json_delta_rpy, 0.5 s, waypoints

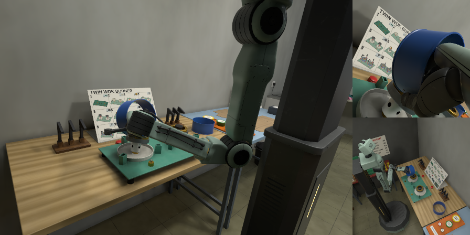R 435 188 165, 46 -26 -85, 74 -42 53, 1, tips 24 50 147, 29 72 149, 5 68 147, -13 48 80. Base. Camera -247 589 503, 70 -65 -30, -66 -75 10

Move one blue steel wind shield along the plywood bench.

{"arm": {"position": {"x": 12.9, "y": 2.4, "z": 26.8}, "rotation": {"roll": 0.3, "pitch": 0.6, "yaw": 0.0}, "grip": 0.00, "thumb": {"thumb_x": -0.2, "thumb_y": 11.5, "thumb_z": -4.4}, "index": {"index_x": 0.1, "index_y": -3.4, "index_z": -0.9}, "middle": {"middle_x": 0.2, "middle_y": -2.8, "middle_z": -0.3}, "ring": {"ring_x": 0.0, "ring_y": 0.0, "ring_z": 0.1}}}
